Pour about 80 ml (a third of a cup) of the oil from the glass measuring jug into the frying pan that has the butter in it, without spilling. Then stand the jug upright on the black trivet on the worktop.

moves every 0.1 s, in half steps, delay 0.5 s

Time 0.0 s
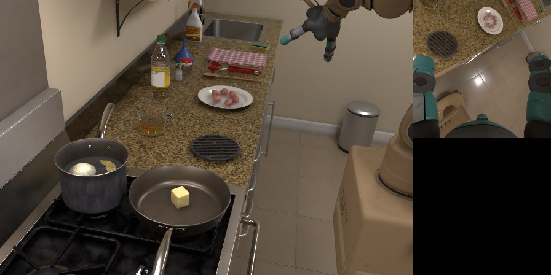C530 R578590565478573564592495538133t500420620i570540620m430540620e682541472

hold
R489502506499498498500t500504500i497498500m503498500
R473506515499494496500t500507500i494496500m506496500
R452512526496488495500t500510500i492495500m508495500
R436518535495484491500t500510499i491495499m509495499
R423522541494482489500t500511499i491495499m509495499
R413526544494478489500t500511500i491495500m509495500
R410530547494474489500t500511500i491495500m509495500
R412532547495474491500t500511500i490494500m510494500
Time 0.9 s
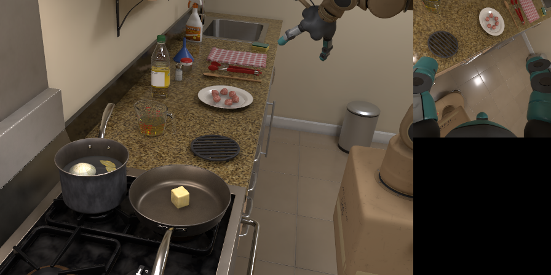C530 R575591567477574563591493541128t500425620i565537620m435537620e679539473

R412534547497474490500t500511500i490494500m510494500
R412536547497472490500t500511500i490494500m510494500
R414538546496470493500t500512500i490494500m510494500
R414542546496470493500t500512500i490494500m510494500
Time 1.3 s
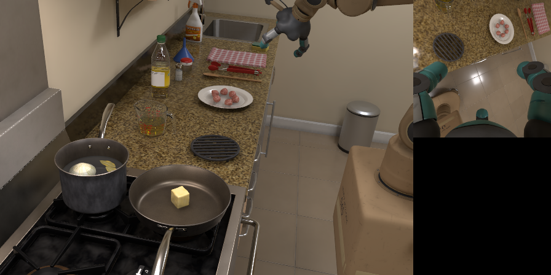C530 R558596576475578557584488554103t500438620i554531620m446531620e662532484

R416544546498468494500t500512500i489494500m511494500
R417548543498468494500t500503499i496498499m504498499
R419550542499468496500t500510496i487492494m513492494
R421554542499466498500t500503500i498499500m502499500
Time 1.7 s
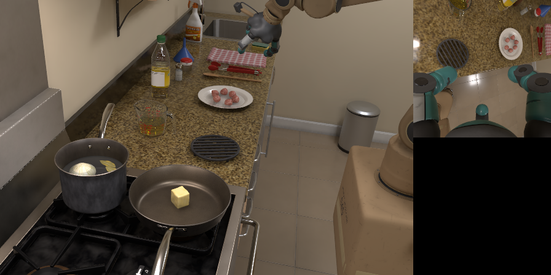C530 R539604586470582549570484569077t500452620i543525620m457525620e642530497

R423558541501466497500t500500501i499499500m501499500
R425560541501466497500t500506497i491495496m509495496
R428564538502464499500t500500501i501500501m499500501
R431568539503464501500t500502500i498499500m502499500
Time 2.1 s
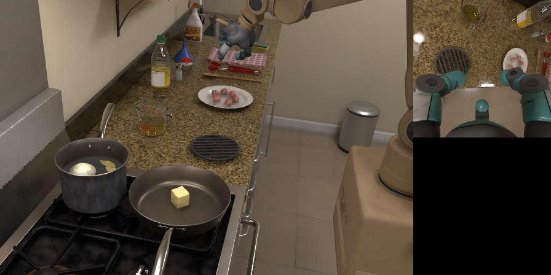C530 R520614595464584540552482584056t500463619i534519619m466519619e624533511

R434572538505464503500t500506498i493496497m507496497
R438574535506464505500t500498501i502501502m498501502
R441576531506464505500i504502502m496502502
R445578530506464506500
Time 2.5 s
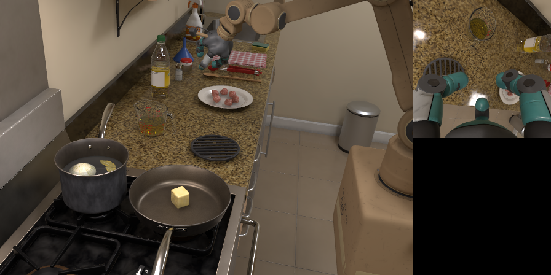C530 R504627604457585531529481594041t500468617i527515617m473515617e608542524

R450578526508468506500
R459574523508470506500
R468562517506474506500
R477548514506480506500
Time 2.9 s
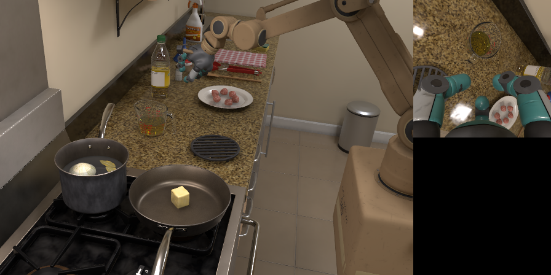C530 R490643611449583521504478597039t500469618i525515618m475515618e595555536

R486530509
R494512502503496501500
hold
hold
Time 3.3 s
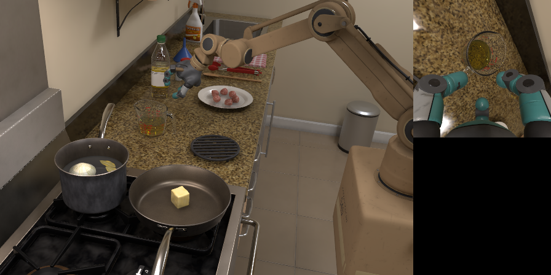C530 R479660617442580513482472594047t500466619i529517619m471517619e586572545

hold
hold
R498510501
R494522502500502500500
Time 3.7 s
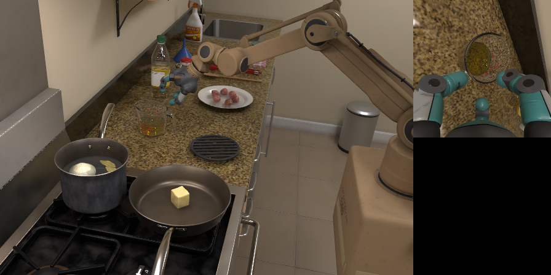C530 R477665618439579511476469592047t500466620i530517619m470517619e583579548

R489534506
R485540507500504500500
R489542504
R496540501
R500538500
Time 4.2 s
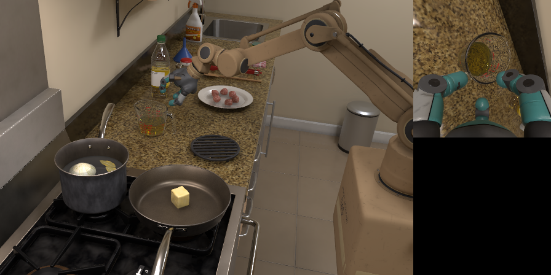C530 R476667618439579511476469592047t500466620i530517619m470517619e583580549

R503536501
R500534500
R500528500
R500522500
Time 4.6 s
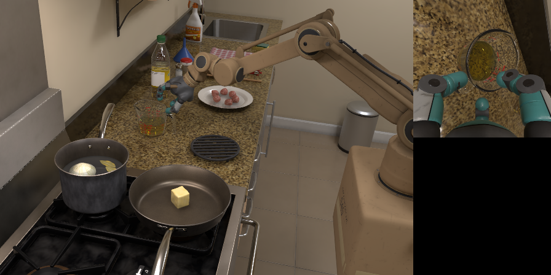C530 R474675619439579512478469592047t500466620i530517619m470517619e580586550

R502516499
hold
hold
hold
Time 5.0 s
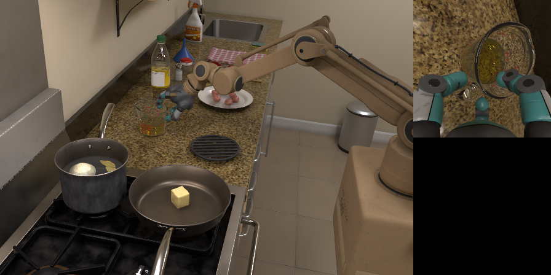C530 R474683619439579512478469592047t500466620i530517619m470517619e579592551

hold
Rt500502500i499499500m501499500
Rt500505500i496498500m504498500
hold
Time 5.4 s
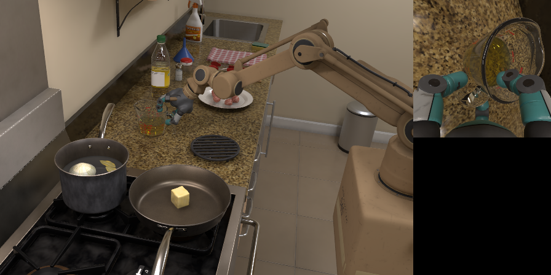C530 R474686619439579512478469592047t500466620i530517619m470517619e578594552

Rt500505500i496498500m504498500
Rt500505500i496498500m504498500
Rt500505500i496498500m504498500
Rt500505500i496498500m504498500
Rt500505500i496498500m504498500
Rt500505500i496497500m504497500
Rt500505500i495497500m504497500
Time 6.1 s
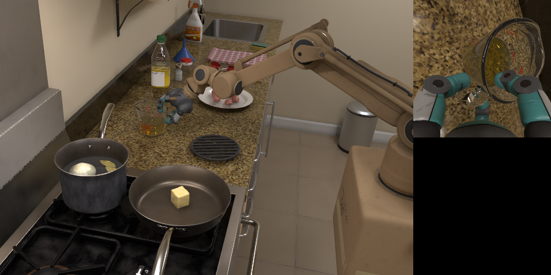C530 R474686619440579512478469592039t500471620i526515619m474515619e578594552

Rt500505500i494497503m506497503
Rt500506500i494497503m506497503
Rt500500499i493496500m507496500
Rt500499499m507496498
